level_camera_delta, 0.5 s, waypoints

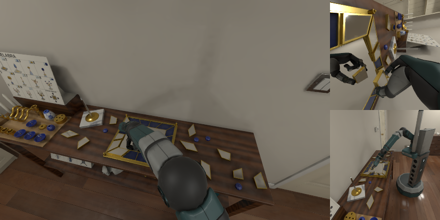R -202 652 487, 20 77 61, -96 4 26, 27, tips 16 17 125, 15 73 125, 7 45 63. Base. Head 57 46. Camera 1514, 0 72 70, 100 0 0

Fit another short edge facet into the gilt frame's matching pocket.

R435506504496495501484t501511499i501489498m500499501 B500500500 E500500
